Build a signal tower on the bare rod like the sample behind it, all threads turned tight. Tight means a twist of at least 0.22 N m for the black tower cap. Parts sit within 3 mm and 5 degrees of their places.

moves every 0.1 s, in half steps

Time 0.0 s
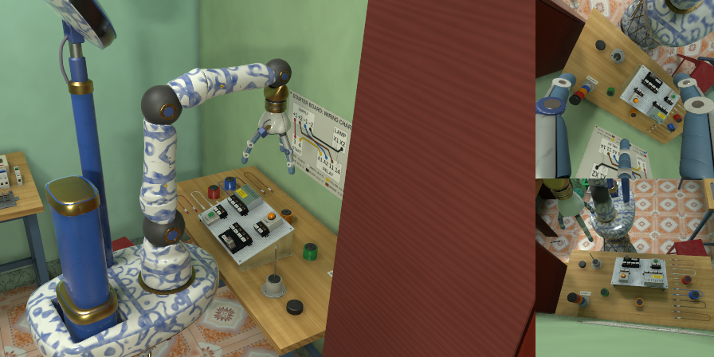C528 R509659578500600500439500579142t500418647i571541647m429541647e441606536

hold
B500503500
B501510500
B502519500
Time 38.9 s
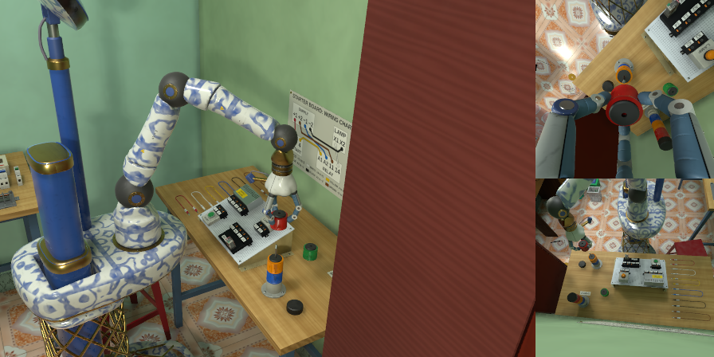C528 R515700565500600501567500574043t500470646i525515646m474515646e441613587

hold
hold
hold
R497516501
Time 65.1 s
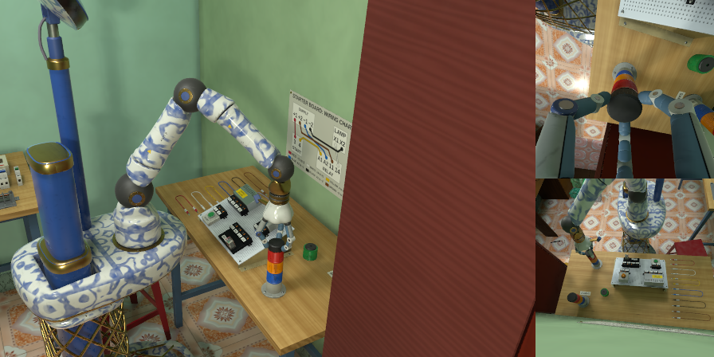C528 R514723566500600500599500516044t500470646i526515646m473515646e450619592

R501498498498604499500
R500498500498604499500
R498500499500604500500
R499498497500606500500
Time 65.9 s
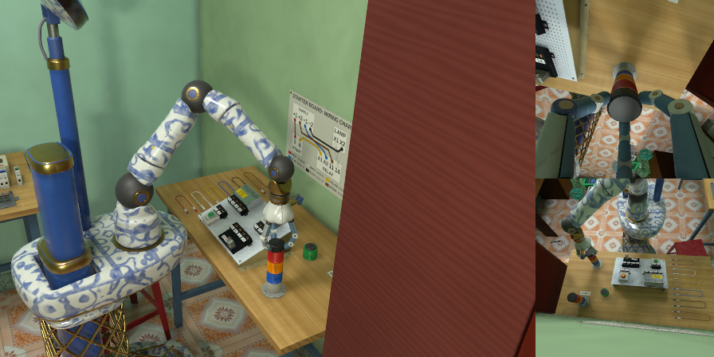C528 R515723566500600500515500401044t500469646i526515646m474515646e453624606

R498498499500604500500
R498498499500606500500
R500500500498604499500e512530541
R500498500500604500500
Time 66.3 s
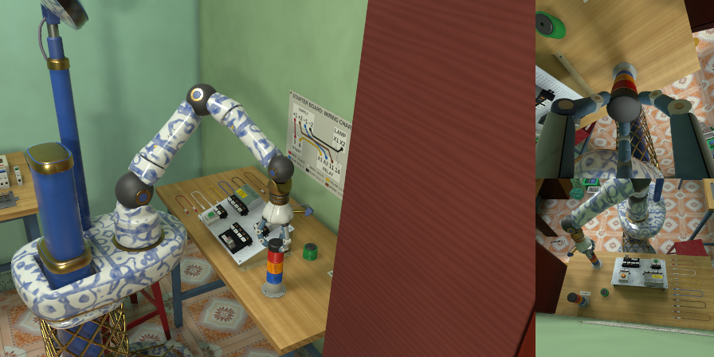C528 R515723565500600500441500420044t500469646i526515646m473515646e456630613

R500498500500600500500t500508498i489495496m511494496
R500498500500582500500t500502499i496498499m504498499
R500498500500556500500t500499500i501500500m500501500
R500500500500508500500t500499500m499500500
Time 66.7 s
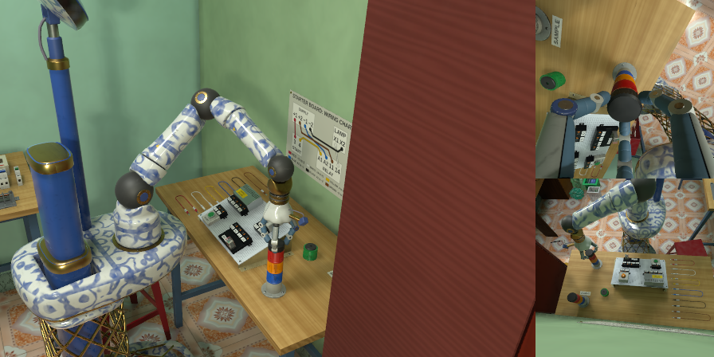C528 R514723566500600500407500464046t500469646i527515647m473516646e458634618

R500500500500464500500t500498500i501501500m498500500
R498500499500430500500t500497500i502501500m498500500e493482483
R498500499500406500500t500496500i503502500m497502500
R500498500500396500500t500498500i504502500
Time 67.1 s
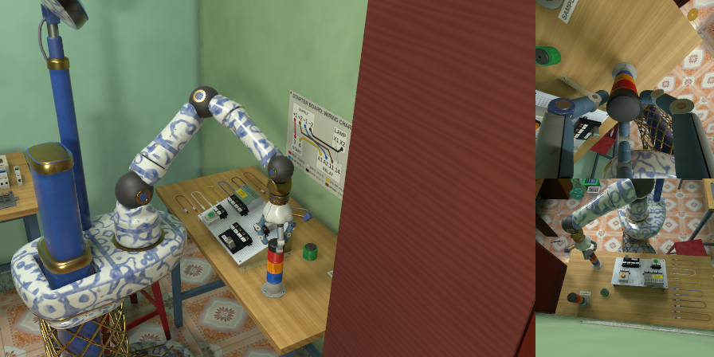C528 R514723565500600500423500436051t500466646i528516647m471516647e457631615

R500498500500396500500t500499500
R500498500500396500500t500499501m499501500
R500500500500396500500m499501500
R500500500500396500500t500499500
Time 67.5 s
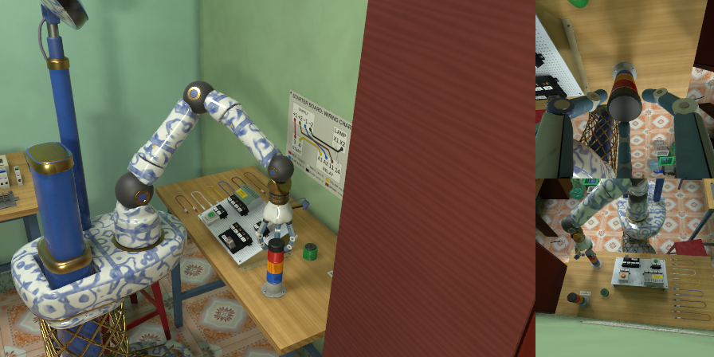C528 R514723565500600500501500400057t500463647i532518647m468518647e454625607

R500498500500396500500e490484472
R500498500500394500500
R500500500500396500500
R501500498500396500500
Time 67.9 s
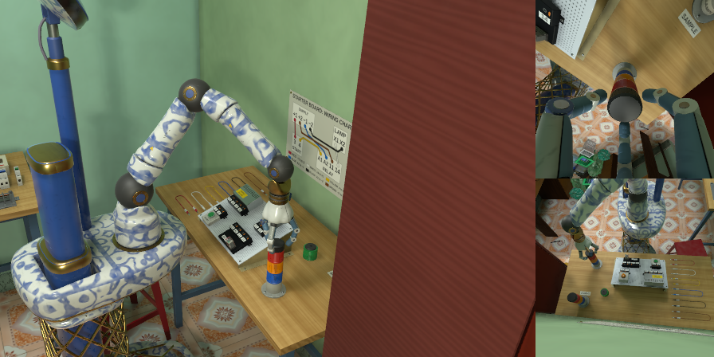C528 R514723566500600500564500423058t500463646i532518647m468518647e452621600

R500498500500396500500
R502498501500398500500
R500500500499396502500
R500500500499396502500
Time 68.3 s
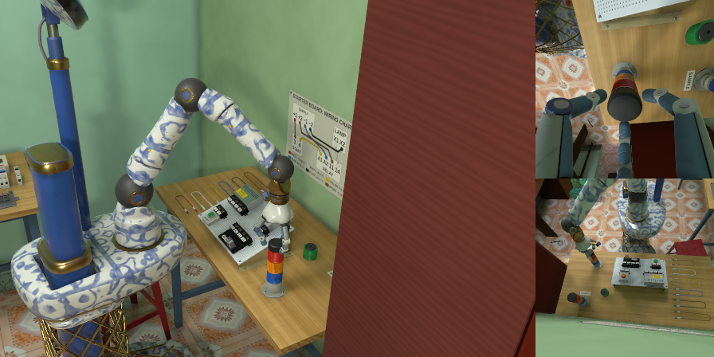C528 R514723565500600500600500500058t500463646i532518647m468518647e450619593

R500500500500396500500
R500500500500396500500
R500500500500394500500e495496484
R500498500500398500500
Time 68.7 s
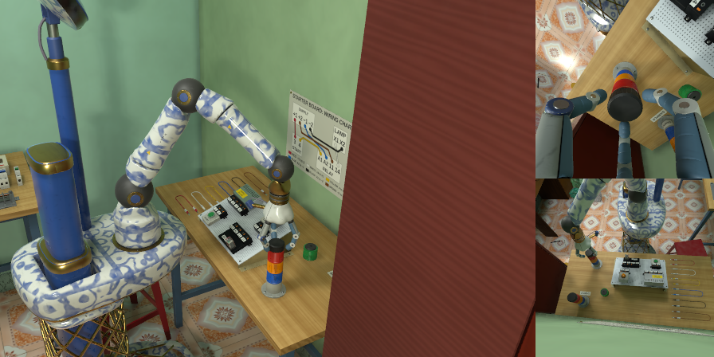C528 R515723565500600500570500571058t500463646i532518647m468518647e449618588

R499500502500396500500
R500500500500396500500
R500500500500396500500
R500498500500396500500
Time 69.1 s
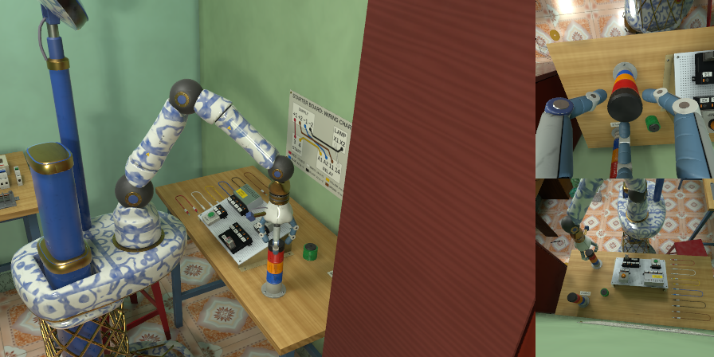C528 R514723565500600500509500600058t500463646i532518647m468518647e448617584

R500498500500396500500
R500500500500396500500
R500500500500400500500t500502500i497498500m503499500
R500500500500418500500t500508500i495497500m507496500
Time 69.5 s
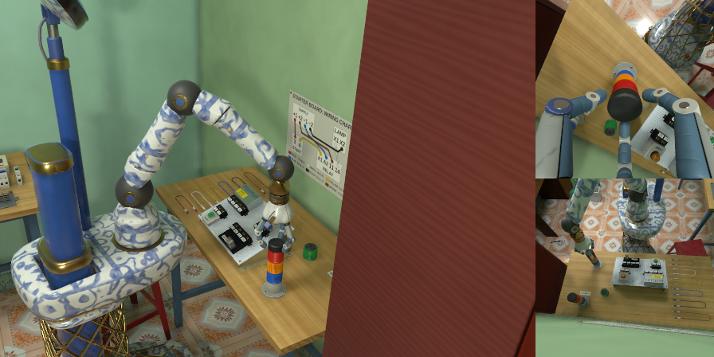C528 R514723566500600500429500571057t500463646i532518647m468518647e448616580

R500500500500440500500t500510500m509495500
R500500500500468500500t500504500i495497500m504498500
Ri499499500m501500500
Rt500504498i493496497m507496497
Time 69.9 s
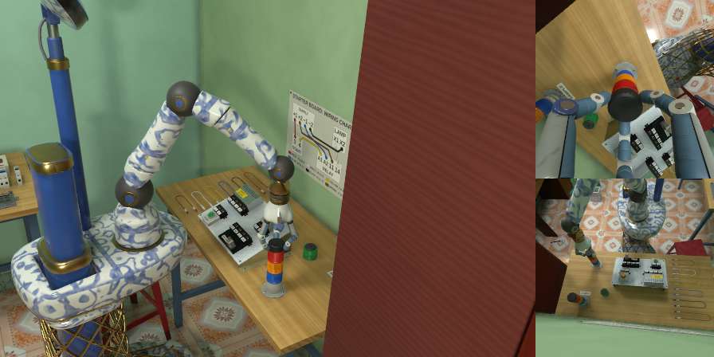C528 R515723566500600500412500548047t500469647i528516647m472516647e447616578

Rt500510497i488493495m513493495
R500500500500504500500t500513496i484491493m517491493
R500498500500522500500i485491494
R500498500500546500500
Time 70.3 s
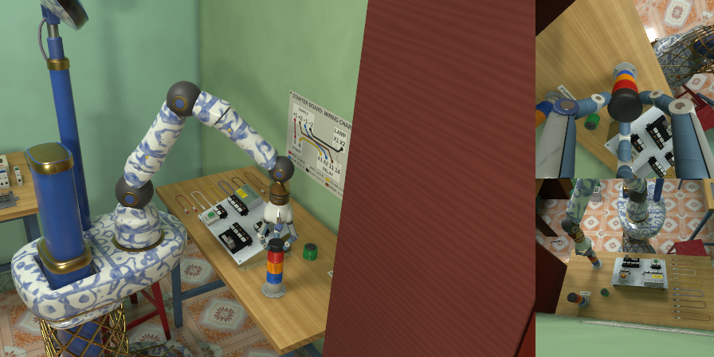C528 R515723566500600500416500554044t500470646i527515646m474515646e448616578

R498498499500574500500
R498498499500594500500e501500523
R500498500500602500500
R500498500500604500500
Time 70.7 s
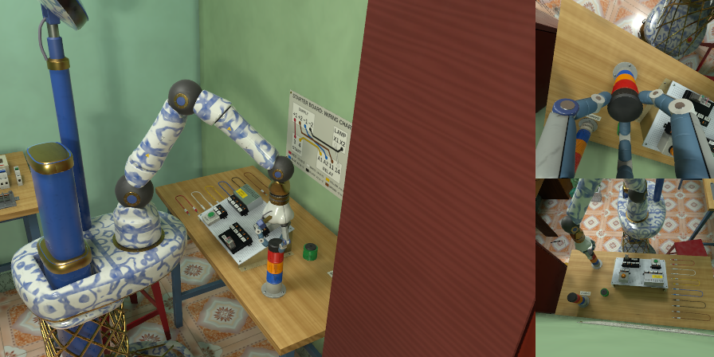C528 R515723566500600500465500594044t500470646i527515646m474515646e448617582

R500498500500604500500
R500498500500604500500i484492494m514490494
R500496500500604500500
R500496500500604500500
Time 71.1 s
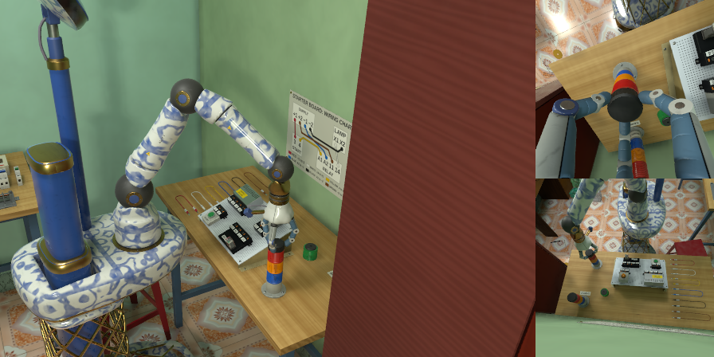C528 R514723565500600500542500591044t500470646i527515646m474515646e449617586

R500498500500604500500
R500498500500604500500
R500498500500604500500
R500498500501604498500e504506530
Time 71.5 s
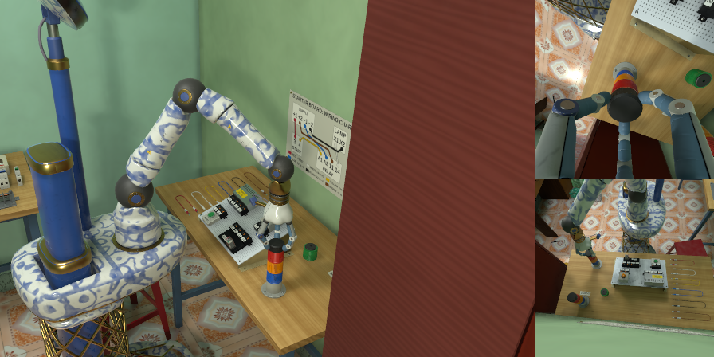C528 R514723565500600500594500535044t500470646i527515646m474515646e450618591

R500498500501604498500
R500496500500604500500
R500496500500604500500
R500498500500604500500
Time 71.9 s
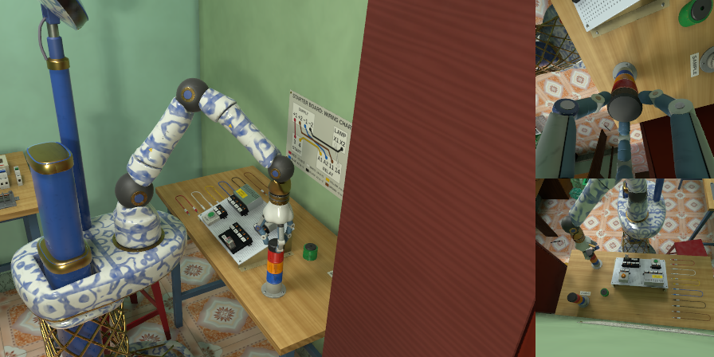C528 R514723566500600500594500467044t500470646i527515646m474515646e451620597

R500498500501604498500
R500498500500606500500
R500496500500606500500e509518537
R500498500500604500500
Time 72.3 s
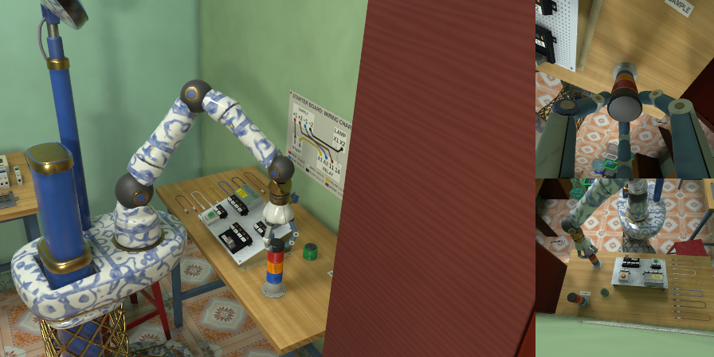C528 R514723566499600500534500406044t500470646i526515646m474514646e453623604

R500498500498604499500
R501498498498604499500
R498496499500602500500
R498496499500602500500e509528537
